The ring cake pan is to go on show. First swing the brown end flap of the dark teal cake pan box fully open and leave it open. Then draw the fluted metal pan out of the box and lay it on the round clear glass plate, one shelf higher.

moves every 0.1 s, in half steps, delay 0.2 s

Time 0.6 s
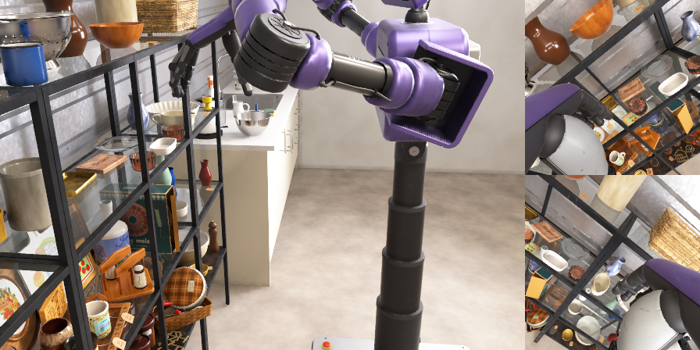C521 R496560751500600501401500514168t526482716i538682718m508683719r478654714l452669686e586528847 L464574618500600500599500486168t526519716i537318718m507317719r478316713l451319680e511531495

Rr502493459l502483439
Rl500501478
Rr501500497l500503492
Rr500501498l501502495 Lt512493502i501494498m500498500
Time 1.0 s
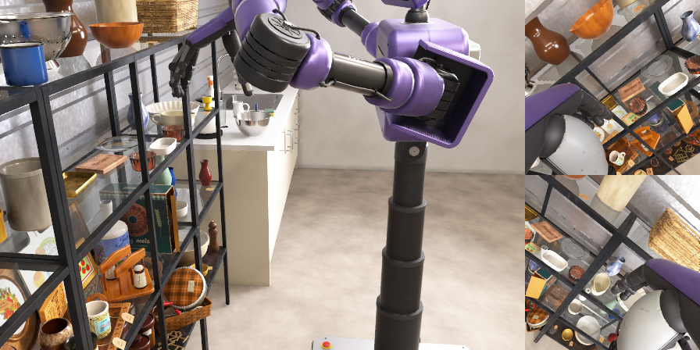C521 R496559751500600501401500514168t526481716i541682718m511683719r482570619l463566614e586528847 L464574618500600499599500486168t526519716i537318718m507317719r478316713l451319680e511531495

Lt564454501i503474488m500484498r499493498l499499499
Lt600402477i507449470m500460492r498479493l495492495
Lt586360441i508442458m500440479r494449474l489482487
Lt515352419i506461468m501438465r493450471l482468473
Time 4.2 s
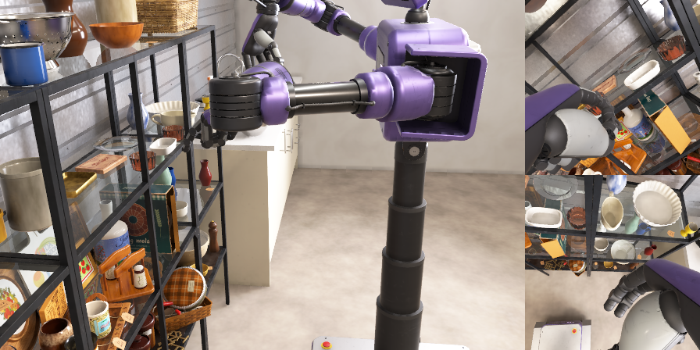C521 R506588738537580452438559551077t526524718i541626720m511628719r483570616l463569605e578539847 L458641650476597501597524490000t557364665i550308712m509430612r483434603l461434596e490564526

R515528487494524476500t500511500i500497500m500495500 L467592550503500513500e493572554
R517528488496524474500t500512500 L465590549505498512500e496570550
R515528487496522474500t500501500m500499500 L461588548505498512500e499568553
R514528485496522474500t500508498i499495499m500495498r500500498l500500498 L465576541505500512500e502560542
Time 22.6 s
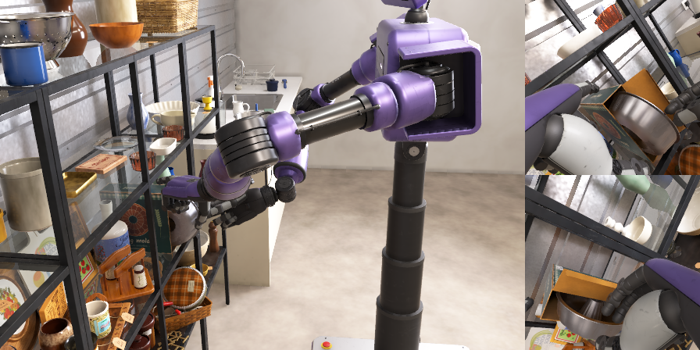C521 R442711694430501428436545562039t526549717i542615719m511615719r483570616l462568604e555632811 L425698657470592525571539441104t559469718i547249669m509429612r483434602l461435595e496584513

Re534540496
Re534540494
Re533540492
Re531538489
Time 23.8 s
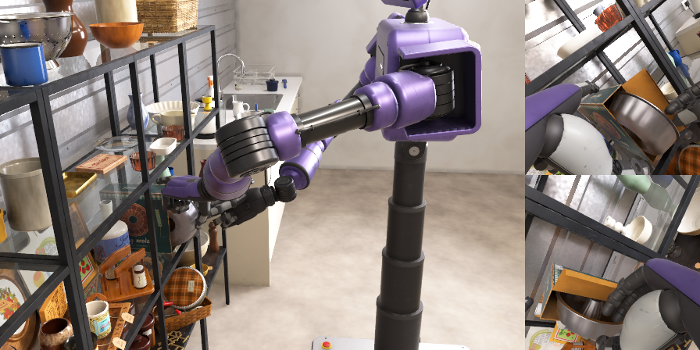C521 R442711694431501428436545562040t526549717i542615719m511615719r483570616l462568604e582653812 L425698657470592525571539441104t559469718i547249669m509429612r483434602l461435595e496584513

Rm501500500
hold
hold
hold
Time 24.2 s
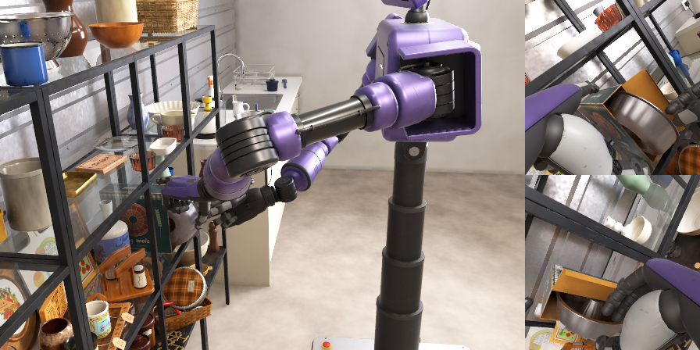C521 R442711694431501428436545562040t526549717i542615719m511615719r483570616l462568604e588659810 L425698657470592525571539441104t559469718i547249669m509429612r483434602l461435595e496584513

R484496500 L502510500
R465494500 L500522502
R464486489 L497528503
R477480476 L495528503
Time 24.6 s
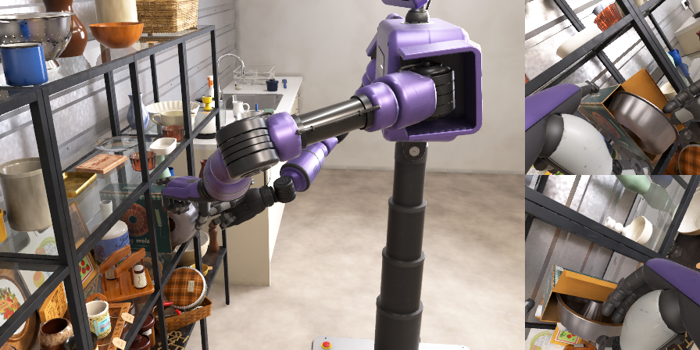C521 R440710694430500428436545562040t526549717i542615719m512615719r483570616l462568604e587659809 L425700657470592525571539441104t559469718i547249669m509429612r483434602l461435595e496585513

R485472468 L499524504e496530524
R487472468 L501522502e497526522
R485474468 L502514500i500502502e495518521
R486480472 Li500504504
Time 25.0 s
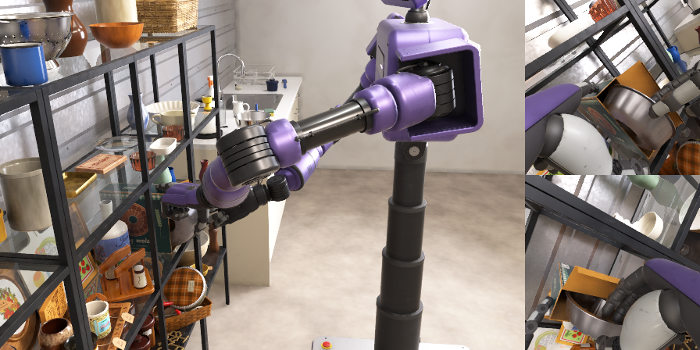C521 R434706689430500428436545562040t526549717i542615719m512615719r483570616l462568604e582659806 L424706658470592525571539441105t559469718i547248668m509429612r483434602l461435595e496590515

R494488484 Li500506507
Li499508509
hold
Li499507509
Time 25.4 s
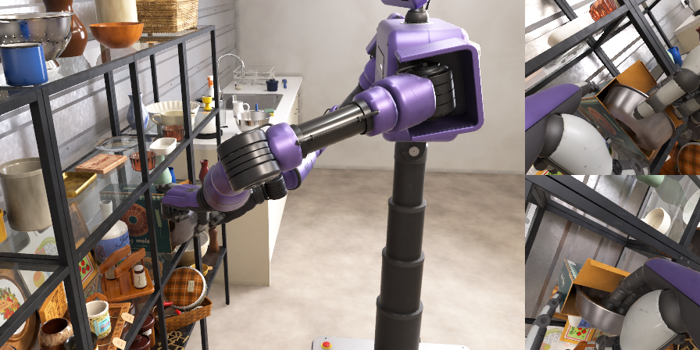C521 R431703684430501429436545563040t526549717i542615719m512615719r483570616l462568604e578658803 L423707658469591526570541442105t559469718i547248668m509429612r483434602l461435595e497592515

Rt500503500i500496500m500495500 Li499506507
Rt500504500i500495500 Li499505506
R500500502i500495500m500495500 Li499504504
Rt500503500i500495500m500495500 Li499502502
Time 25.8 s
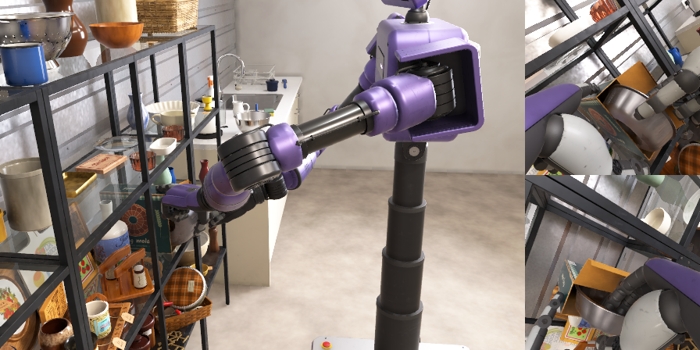C521 R432703685430500428436545563036t526550717i542613719m512613719r483570616l462568604e578658803 L423706659468591527570541442104t559469718i547250671m509429612r483434602l461435595e497593515

R500500502t500503500i500495500m500495500 Li500500499
R500500502t500503500i500495500m500494500 Li500500499
R499500504t500504500i500495500m500494500
R500500502t500504500i500495500m500494500 Li500503504
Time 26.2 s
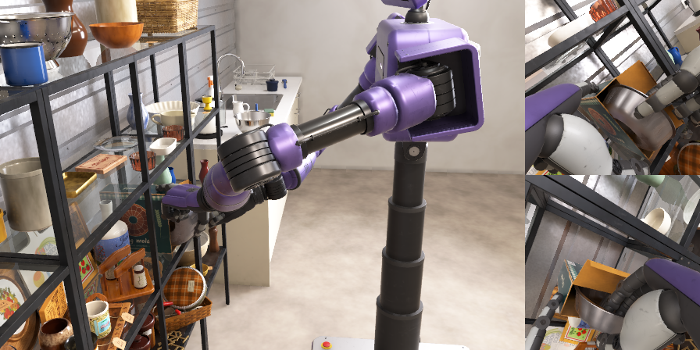C521 R431703685430500428436545562025t526555717i542606719m511606719r483570616l462568604e578658803 L423707658469591526570541442105t559469718i547248668m509429612r483434602l461435595e497593515

R500500502t500504500i500495500m500494500 Li500506507
R500500502t500504500i499495500m499499499 Li500504506
R500500502t500504500i499494500 Li500504506
R500500502t500504501i500497500 Li500504506
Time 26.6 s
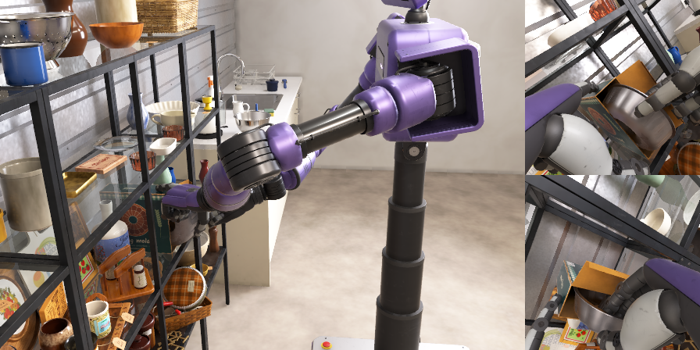C521 R430704686430500428436545563014t527559717i542600720m512600720r483570616l462568604e578658803 L423707658469591526570541442105t559469718i547248668m509429612r483434602l461435595e497592515

R500500502t500504500i500500499m500501500 Li500506507
Rt499505500 Li500500499
Rt499506500i500501500 Li501496495
Li500496494
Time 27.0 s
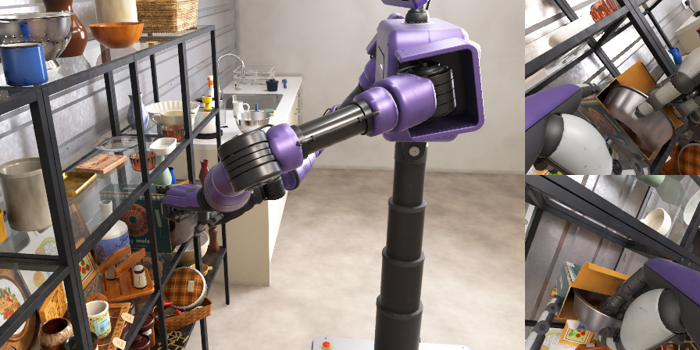C521 R430704686430500428436545562009t527564718i542597719m511601719r483570616l462568604e578658803 L423706658468591527570541442104t559469718i547249670m509429612r483434602l461435595e497593515

Rt500502500i500501500 Li500497495
Rt501508497i499496499m500497499r500500498l501500498 Li500496494
R500500500497496505500t502520492i498491496m500491496r500500495l501501495 L502502499i500496494
R500500500491492510500t504531487i497485494m499486493r500500495 Li500496494
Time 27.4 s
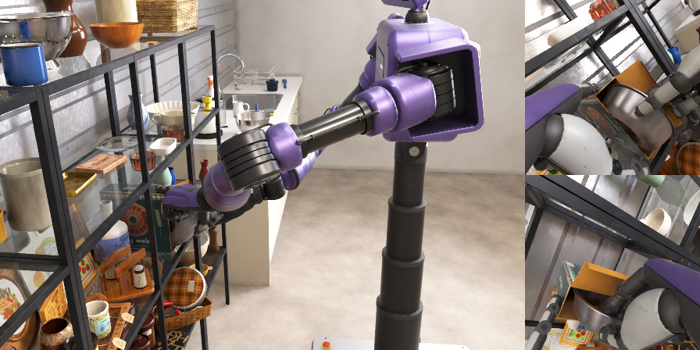C521 R430704686430500428436545562005t526568718i541598719m511601719r483570616l462568604e578658803 L424707658469591526570540442106t559469718i547246666m509429612r483434602l461435595e497592515

R501502502488488514500t504530487i497485494m499488494r500500495l501501496e510516484 Li500496494
R503502503487486518500t504529488i497484494m499488495r500501495l501501496e506514483 Li500496494
R507502504489484518500r500501495l501501496e496508485
R512502503490486516500r500501495l501501496e482498487
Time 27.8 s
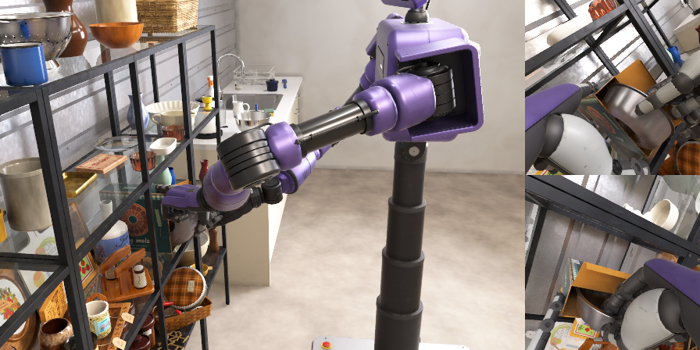C521 R429704686436490424428543554000t526573716i541597719m511597717r483570609l463570599e581660802 L424707658469592526571540441107t559469718i547243662m509429612r483434602l461435595e497592515

R516500502488486516500m499490496r500501495l500501496e466490486 Li501497495
R519498498487484519500e459486482
R528498496487484519500m500491496r499501496l500501496 Li501499498
R549494491491488512500i496482493r499502496 Li500499499
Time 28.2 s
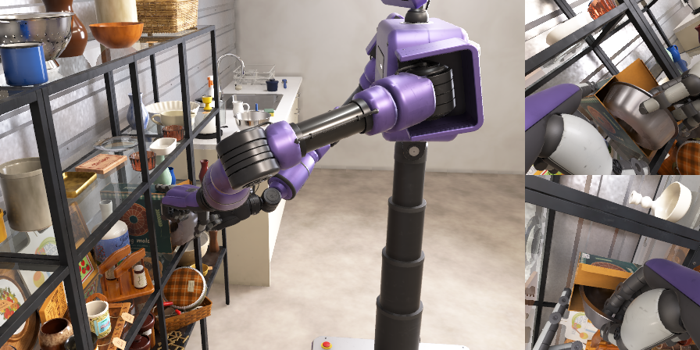C521 R433704686449474418416537541000t527573716i541598719m510596716r483571603l463571593e580660802 L424707658470592525571539441108t559469718i547242661m509429612r483434602l461435595e496591516

R571492488497494505500t503529488m500493497l500501497 Li500497496
R581490487 Li500496494
R581492489t502529488r499503498l500501499e529510509
R579492488e523508506 Li500503504
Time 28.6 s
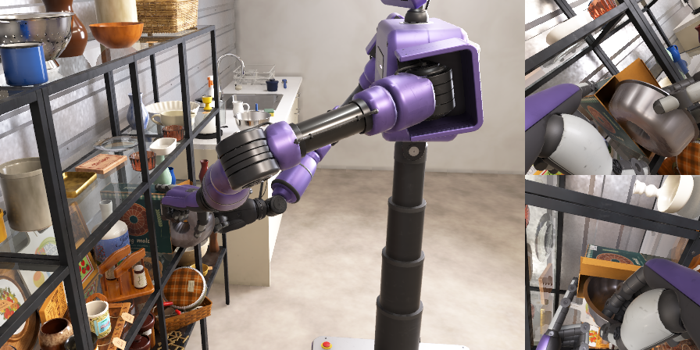C521 R445703684457466416411533532000t527572716i540599719m511594716r483573599l462572590e580659803 L424707658470592525571539441108t559469718i548241659m509429612r483434602l461435595e496591516

R578490486e520510501 L504496499i499506508
R578486486i497479492m499496498e520508501 L510478494i499507509
R576478486e518506502 L520458486i499507509
R564458489e514498510 L535452467i499507508
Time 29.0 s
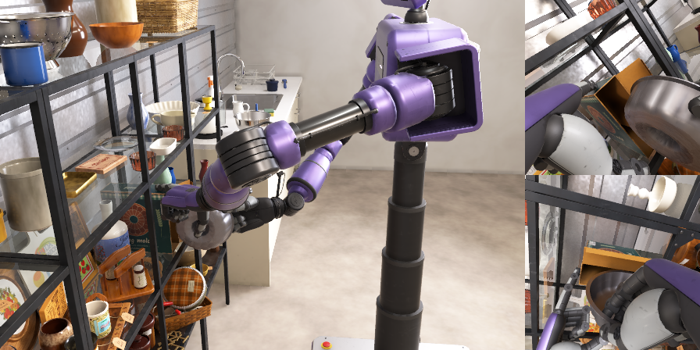C521 R462703682456468416412534533000t528572716i540600720m511594716r482575598l461573589e592661809 L424707658470592525571539441107t559469718i547243663m509429612r483434602l461435596e496591516

R553440492500498510500e508492516 L548460446i500503504
R533438500508496516500e493480521 L562474433i501500500
R519448507519492525500 L566488423i500498498
R509452515523490530500t500529488m500496499 L567498420e541496432
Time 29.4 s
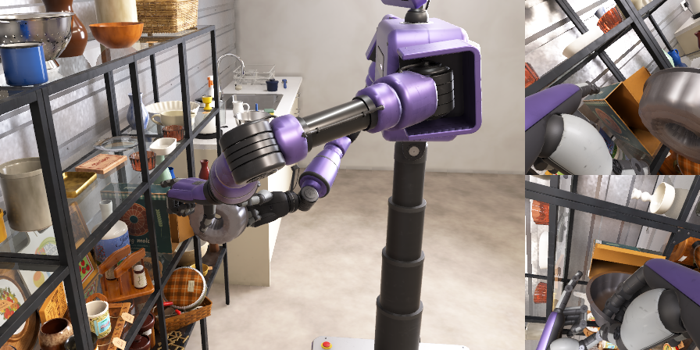C521 R475694680456469416412533534000t528572716i540600720m510594716r482575598l461573589e601661815 L432697650469592525571540442103t559469718i547250671m509429612r483434602l461435595e499585507

R508454518525490531500 L566500417e543492434
R508452518525492531500 L563496412e550490432
R508450518525492531500 L557496409e554486431
R506448518526492529500 L546496404e560484430
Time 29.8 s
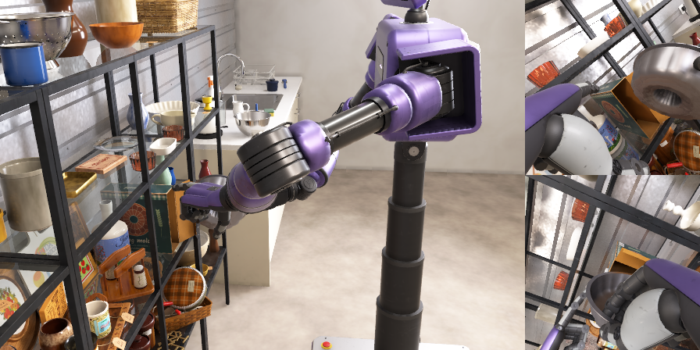C521 R478686683465480408406512533000t528572716i540600720m510593716r482575598l461573589e601653823 L446696632468591526571541442104t559469718i546249669m509429612r483434602l461435595e511584489

R504448519526492527500 L541500401e563484437
R503446523526492529500t499529488i497478491m500498499 L535498399e567480438
R503444523526492529500 L531498397e570480441
R501442523524492528500 L528498396e573482444
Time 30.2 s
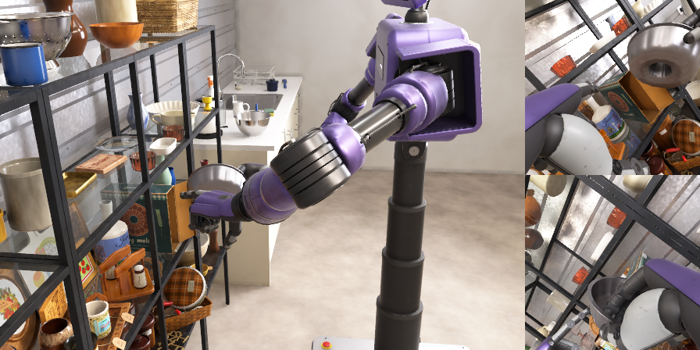C521 R480676687473495404404489527000t528572716i540601720m510592716r482575598l461573589e601643832 L455694611469591525570540442104t559469718i546249669m509429612r483434602l461435595e528582470

R499442522524494528500 L528498396e576484449
R498440524524494528500 L529498396e577486455
R498436524524492527500t497528489i497476491m500499500 L529496400e575488461
R496434524524492527500 L525498415e556490474
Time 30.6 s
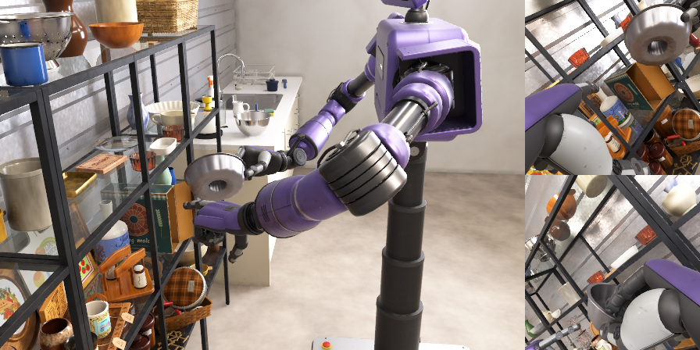C521 R480666692478511403407468518000t529572716i540602720m510593716r482575598l461573589e600632840 L461694589469592525570540441104t559469718i546249669m509429612r483434602l461435595e549579455

R492432525524494528500 L517498438e530490487
R492434525524494528500 L510502467
R492430523522492526500t496527489m500496498 L505502489
R492428523522492526500
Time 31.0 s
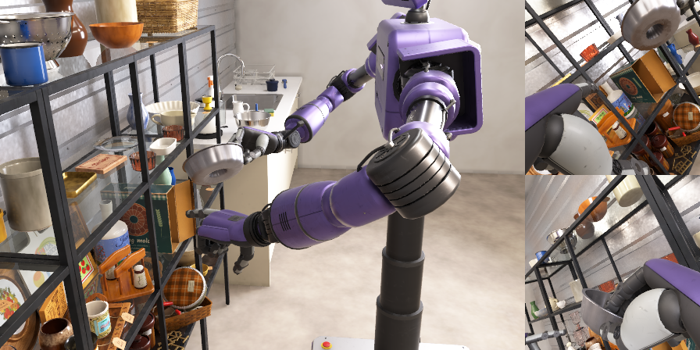C521 R479655697480528406413450503000t529573716i542602720m510595717r482575598l461573589e601619847 L465693573469592526570540441104t559469718i546249669m509429612r483434602l461435595e568576446

R492426523522494528500t495526489m500494497
R493424521522494528500
R493422519522494526500
R493422519522492526500
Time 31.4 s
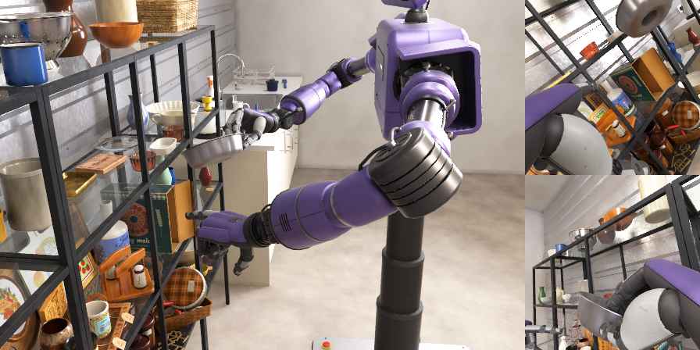C521 R477641702479544413423437487000t529573716i542602720m511596718r482575598l461573589e601605853 L465693573470592525571539441104t559469718i546249669m509429612r483434602l461435595e569575445

R494422517522492526500e468438503
R492426515521492524500e473448502
R495432513518494521500t494525489i495476490
R497438512514494520500
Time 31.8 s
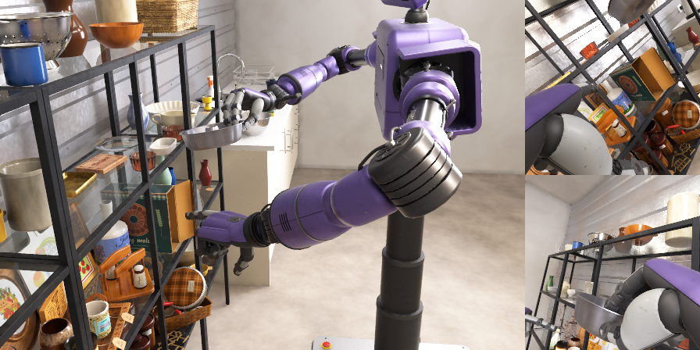C521 R475627707475557422435430469000t529573716i542601720m511597719r482575598l461573589e600590857 L465693573470592525571539441104t559469718i546249669m509429612r483434602l461435595e568575445

R498446510512496517500
R498462508507496512500i496478491m499490495e475478494
R501480504502498509500e477504492
R501490502
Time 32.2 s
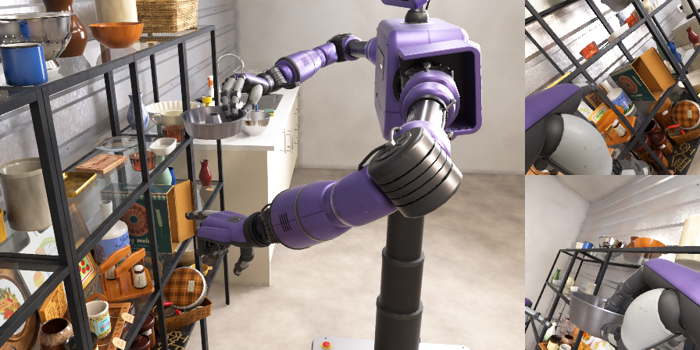C521 R473616710471564429445428458000t526573716i541599719m511600720r482575598l461573589e599576858 L465693573470592525571539441104t559469718i546249669m509429612r483434602l461435595e568575445

hold
R504492501493500504500
Rt498525490i497480492m499487493
hold
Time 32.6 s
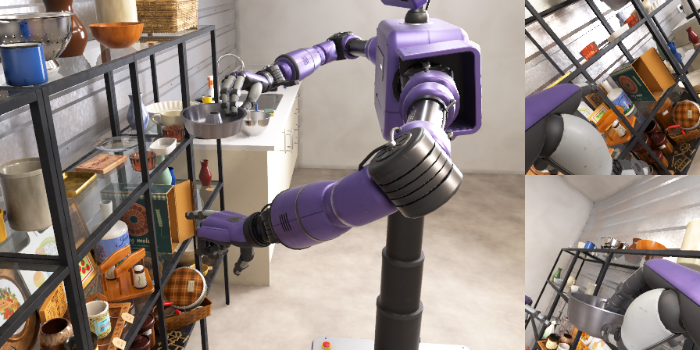C521 R473615710470565430446428456000t526573716i541598719m511600720r482575598l461573589e599573859 L465693573470592525571539441104t559469718i546249669m509429612r483434602l461435595e569576445

R504494501495500505500
hold
hold
hold
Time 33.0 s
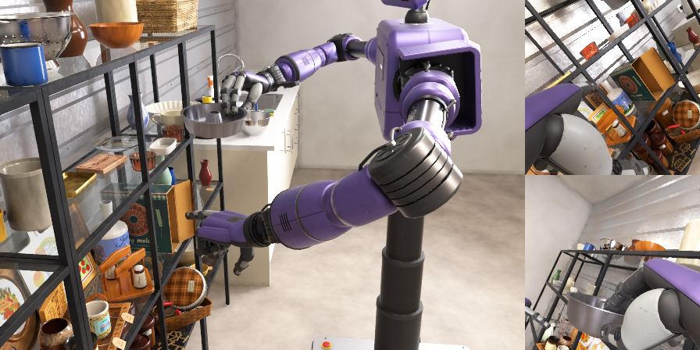C521 R473615710470564429446427457000t526573716i542598719m511600720r482575598l461573589e600575859 L465693573470592525571539441104t559469718i546249669m509429612r483434602l461435595e569575445

hold
hold
R504492499
hold
hold
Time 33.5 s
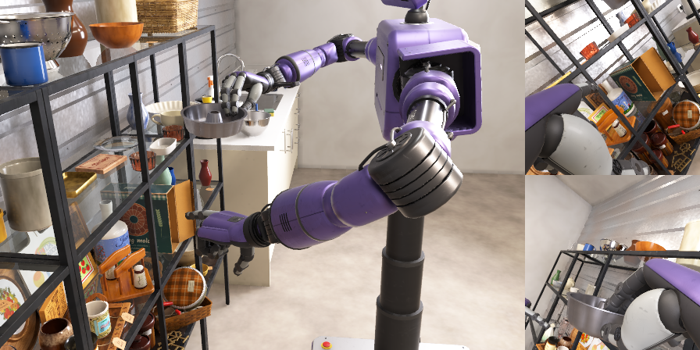C521 R473615710470564429446427458000t526573716i542598719m511600720r482575598l461573589e600576859 L465693573470592525571539441104t559469718i546249669m509429612r483434602l461435595e569575445

hold
R492494498495508505500
R481492493493514504500t498524491m499486493
R482494491493516502500
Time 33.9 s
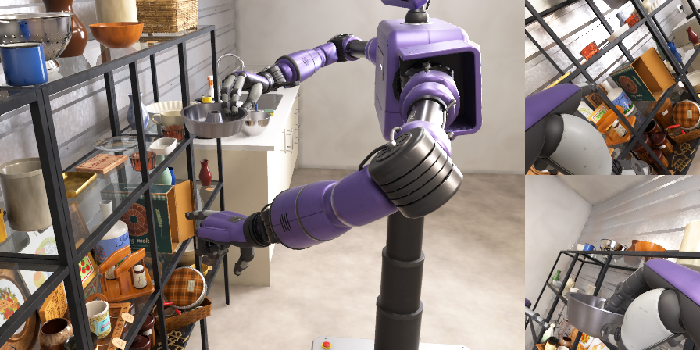C521 R473615710470564429446427457000t526573716i542598719m511600720r482575598l461573589e600576859 L465693573470592525571539441104t559469718i546249669m509429612r483434602l461435595e569575445

R485492492493516502500
R487492493495514505500
R487492493495514505500
R485492492493514504500e477568476
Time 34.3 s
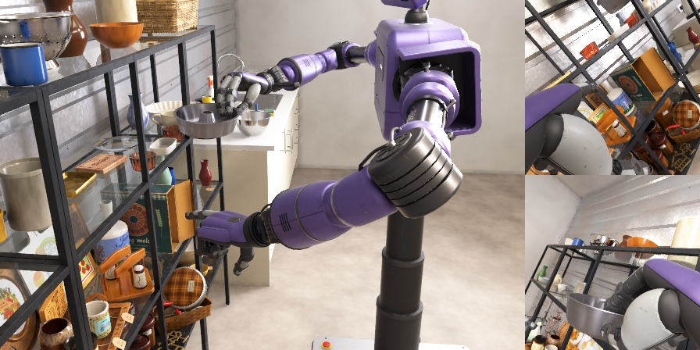C521 R468615708463564432441428465000t526572716i542598719m510600720r482575598l461573589e600586857 L465693573470592525571539441104t559469718i546249669m509429612r483434602l461435595e569575445

R478494488492518506500e471576468
R469490482492524506500t499524491m500485492e463596458
R465490481493530504500e458614446
R459490482491534504500e450618436
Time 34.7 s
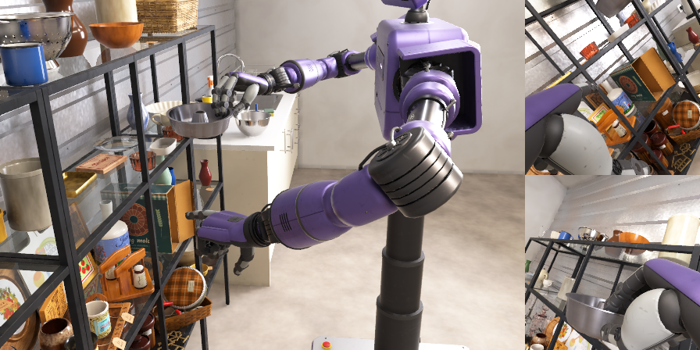C521 R463615707455563437437428472000t525572716i542598719m510600720r482575598l461573589e598596855 L465693573470592525571539441104t559469718i546249669m509429612r483434602l461435595e569575445

R456490479491536504500e439624421
R454490476492536506500e430620407
R453490474494536507500e422608397
R447490473495536505500e416598387
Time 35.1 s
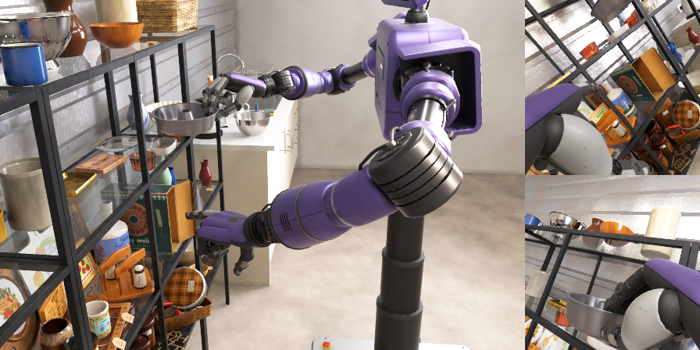C521 R452614704442562447431429492000t526572716i542598719m512600720r482575598l461573589e589616845 L465693573470592525571539441104t559469718i546249669m509429612r483434602l461435595e569575445

R443492472497536505500e410578381
R439494471499536506500e403544390
R435494472499536506500e399518393
R429494470501534506500e397496399
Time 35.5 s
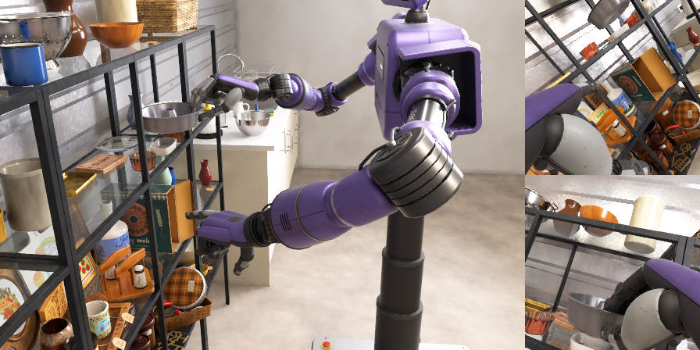C521 R439614701431562463430430513000t526572716i542598719m512600719r482575598l461573589e572634824 L465693573470592525571539441104t559469718i546249669m509429612r483434602l461435595e569575445

R424494467501534506500e399494389
R419494468501536506500e408502372
R418496466503536505500e418504363
R416496465503536505500t500524491m498485491
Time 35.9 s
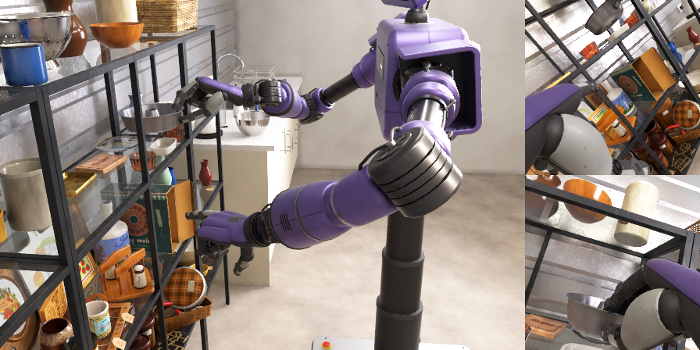C521 R422614697423562483437430533000t526572716i542598719m512599719r482575598l461573589e551635802 L465693573470592525571539441104t559469718i546249669m509429612r483434602l461435595e569575445

R416494465502536507500e424472364
R417494467504534507500e426452373
R421494470505534505500e428430382
R434506476501528502500e444438392
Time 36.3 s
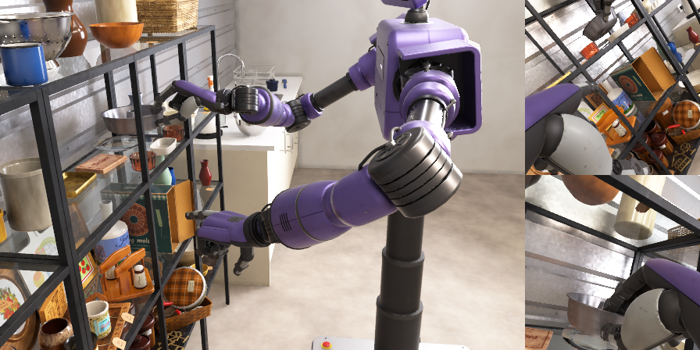C521 R402616692422563505447431550000t526572716i542598719m511599719r482575598l461573589e534634773 L465693573470592525571539441104t559469718i546249669m509429612r483434602l461435595e569575445

R447518483500522502500
R469532492498512500500
R487536501498504500500
R499530504500498502500
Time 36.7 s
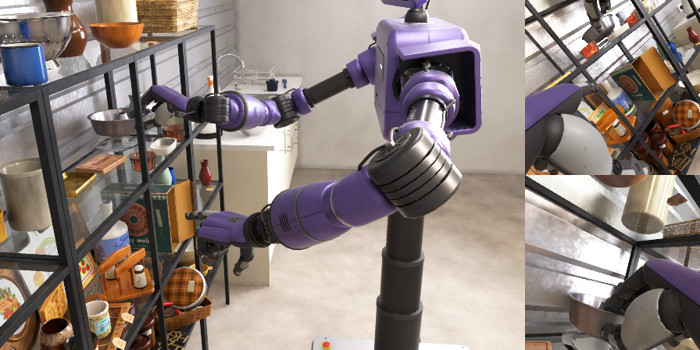C521 R386619688427564523460432562000t526572716i542598719m511599719r482575598l461573589e523623749 L465693573470592525571539441104t559469718i546249669m509429612r483434602l461435595e568575445

R504522501
R505516497503498505500
R505516497505500503500t501523492i495480492e497498487
R502510499
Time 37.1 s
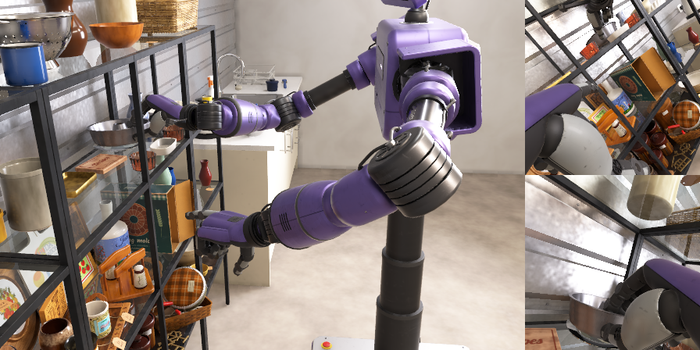C521 R384628689429567522459435564000t526572716i542598719m511599719r482575598l461573589e524625746 L465693573470592525571539441104t559469718i546249669m509429612r483434602l461435595e569575445

hold
hold
hold
R504500499504500499500t501513496i498489496m500491496
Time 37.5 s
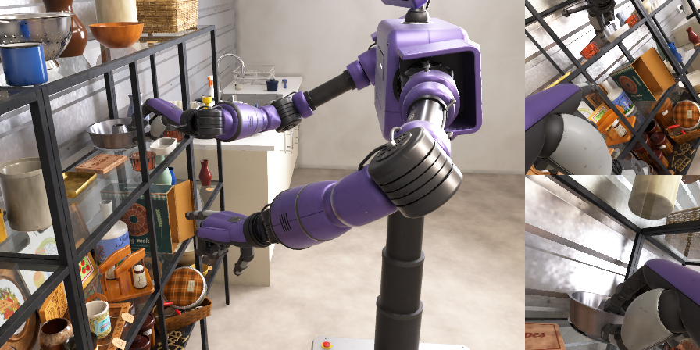C521 R383630689429566524460434563000t525572716i541597719m511599719r482575598l461573589e524626746 L465693573470592525571539441104t559469718i546249669m509429612r483434602l461435595e569575445

Rt500501500i500499500m500499500l500500501
R504498501t500498500i500501500m500501500l500500501
R504498499t500497500i500502499m500502499l501500500
R504496499t500496500i499502499m500503499l501500500
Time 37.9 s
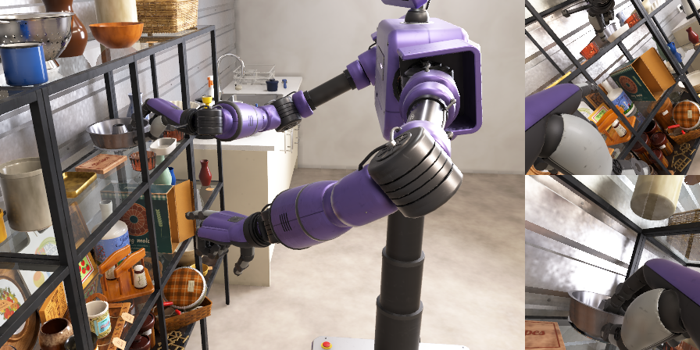C521 R384630689430567524459433562001t525572716i541599719m511600719r482575598l461573589e524625746 L465693573470592525571539441104t559469718i546249669m509429612r483434602l461435595e569575445

R504492499t500490500i500506499m500507499r500499503l501499502
R504490499t501478501i500516500m500517500r501495506l501497505
R502488499t501482501i501513501m500512501r501497511l502496510
R502488499m500505501r500498507l501498505
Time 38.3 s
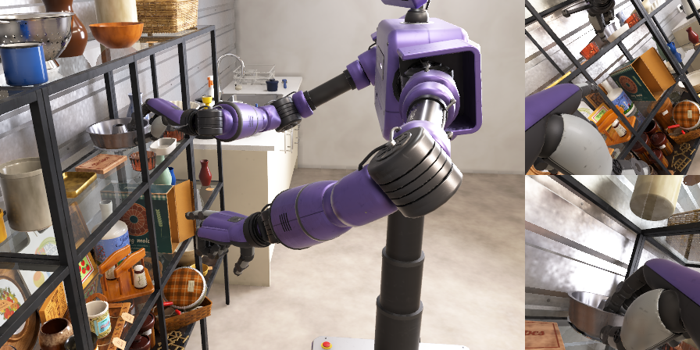C521 R384630689429566525459433562010t525567716i540602719m511605719r482575598l461573589e524625746 L465693573470592525571539441104t559469718i546249669m509429612r483434602l461435595e569575445

R504488499r500499504l502497506
R505486497r500500504l501498505
R504482499r500501506l501499506
R507468498r500500504l501500503
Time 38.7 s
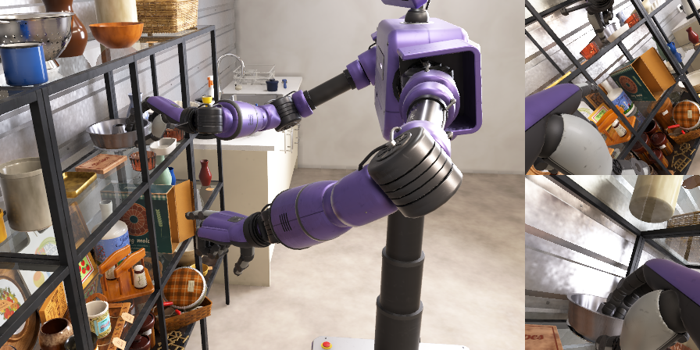C521 R384628688429566525459433562040t526549717i541615720m511616719r483571608l462569598e524625746 L465693573470592525571539441104t559469718i546249669m509429612r483434602l461435595e569575445

R509454496r500500503l501501502
R514442495500498500500r500499502e485472492
R523440491500496500500e487474503
R551452486500490500500e500496525
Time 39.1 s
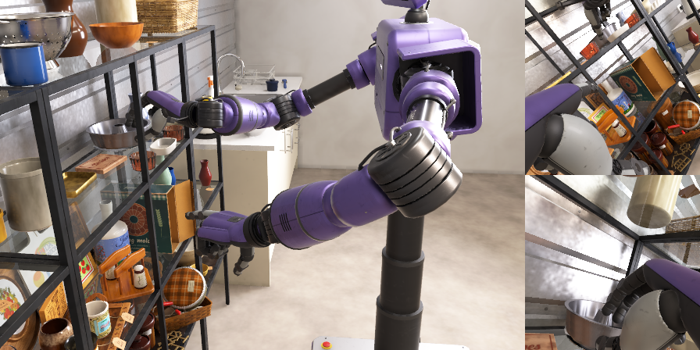C521 R385622688429566525459433562040t526549717i541615720m511615719r483571614l463568604e523623745 L465693573470592525571539441104t559469718i546249669m509429612r483434602l461435595e569575445

R581474481500482500500e513520546
R594482478500478500500e521528557
R596488478500476500500e524528555
R594488476500478500500e523524551
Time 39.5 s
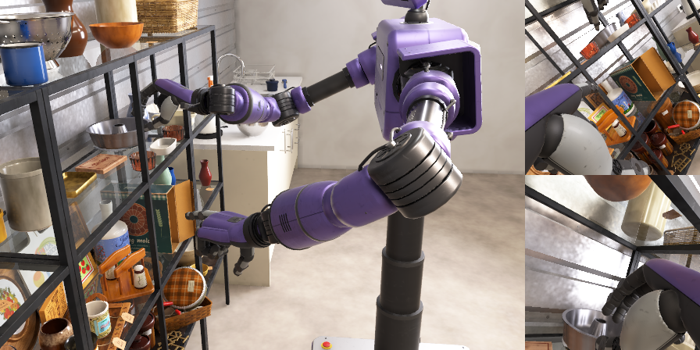C521 R395612684427566518454433558040t526549717i541615720m511615719r483570615l463568604e523622753 L465693573470592525571539441104t559469718i546249669m509429612r483434602l461435595e569575445

R594492476500478498500e522520545
R593488475500478498500e521516542
R590486477501478496500e520514538
R575490481501482496500e516512529
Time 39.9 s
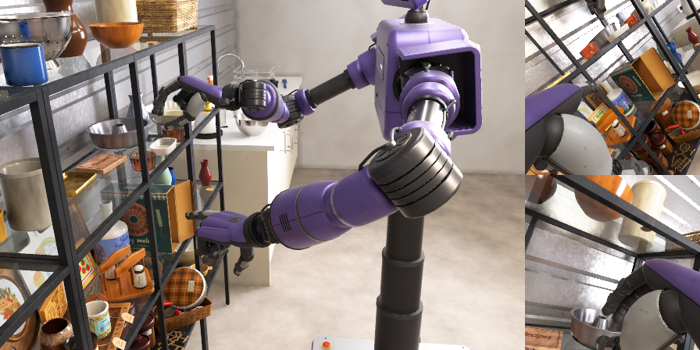C521 R416609678424565504445433549040t526549717i541615720m511615719r483570615l463568604e529628766 L465693573470592525571539441104t559469718i546249669m509429612r483434602l461435595e569575445

R553492486500488498500e512506519
R527500490
hold
hold
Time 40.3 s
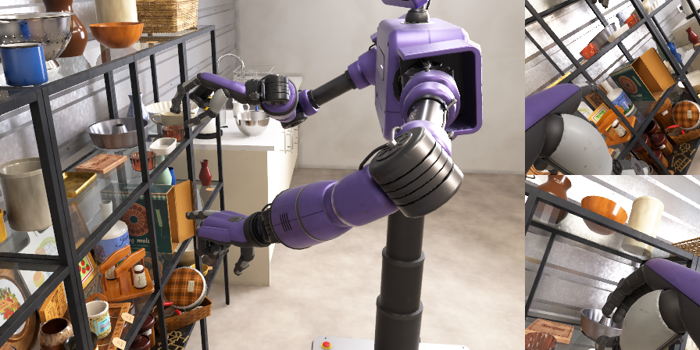C521 R432607674424565494439432541040t526549717i541615720m511615719r483570615l463568604e532630773 L465693573470592525571539441104t559469718i546249669m509429612r483434602l461435595e569575445

R502498499
hold
hold
hold
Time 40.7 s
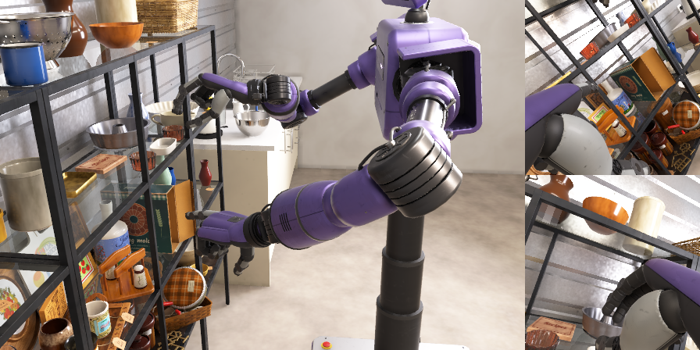C521 R432607673425566494438433540040t526549717i541615720m511615719r483570615l463568604e532630773 L465693573470592525571539441104t559469718i546249669m509429612r483434602l461435595e568575445

hold
hold
hold
hold
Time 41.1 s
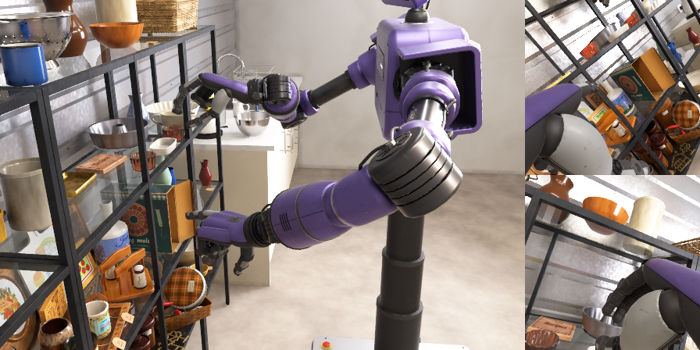C521 R432607673425566494438433540040t526549717i541615720m511615719r483570615l463568604e532630773 L465693573470592525571539441104t559469718i546249669m509429612r483434602l461435595e568575445

hold
hold
hold
hold
